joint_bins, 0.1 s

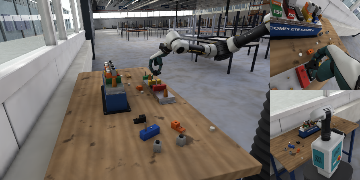R joints 13 53 90 21 -84 59, 439 -610 1039, -1 0 -100, 49 -87 0, 22, tips 16 28 124, 24 66 125, 7 66 125, -10 43 56, -22 42 51. Torso joints 448. Base. Camera 950 283 1327, -35 -86 -37, -92 39 -4

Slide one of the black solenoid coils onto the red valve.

128 128 128 128 128 128 20 128 128 128 128 128 128 128 128 128 128 128 128 128 128 128 128 129 137 127
